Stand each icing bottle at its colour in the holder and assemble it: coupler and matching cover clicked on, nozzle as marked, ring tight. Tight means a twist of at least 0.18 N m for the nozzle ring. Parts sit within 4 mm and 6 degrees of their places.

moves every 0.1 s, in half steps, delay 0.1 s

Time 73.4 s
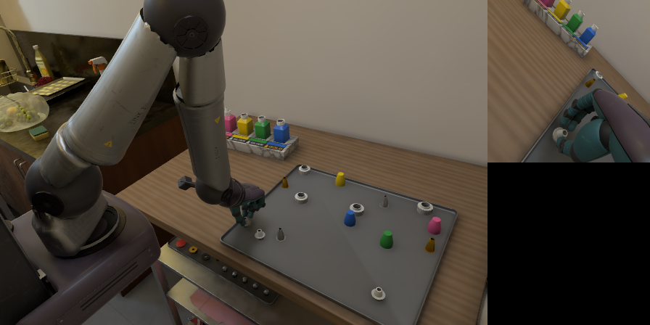C532 R482646419504600507543492590012t515532625i524559625m506559626r490541566l478539560e478514363

Rt500505500i500495500m500494500
Rt499500500i500495500m500499500
Rt500503499i500498500m500498499
Rt500507498i499498499m500496498l500500499
Rt501512496i498496498m499494497r500500497l501500497
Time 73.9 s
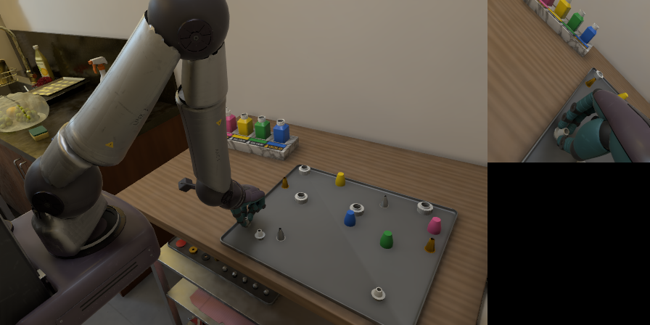C532 R483647419504600507543492590007t515533625i524555626m507555626r490541566l478539560e479514363

R497498503t501514496i498495498m499493497
R497488517r500500497l501501497
R498474540i499494498r500500497l501500498
R500464575500498500500t501511497l500500498
R501460607500496500500r500500497l500500498
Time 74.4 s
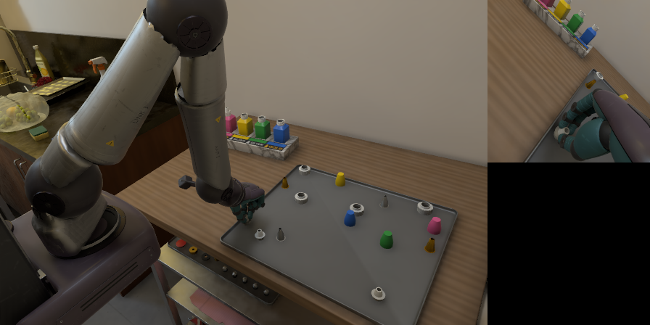C532 R483645423504600507543492590005t515535624i524556626m506555626r490541561l479540556e476511367

R500462632500492500500
R499462641500488500500r500501497l500501498
R499462644500484500500
R499460644501480499500
R499460644501482499500r499501498l500501498
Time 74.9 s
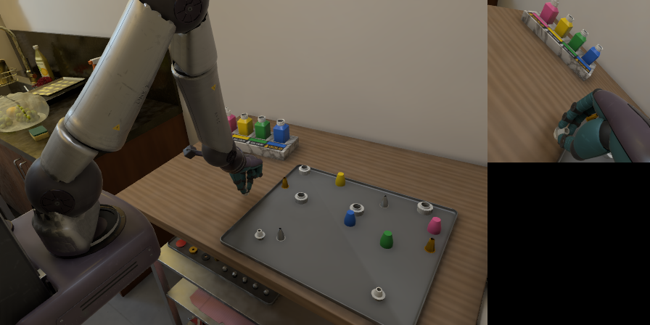C532 R483637449503600507536493593005t515535624i524555626m506554626r490541558l479540553e471508383

R501462643501484499500
R501462643
R501462643
R501462643500504500500
R499462644500510500500
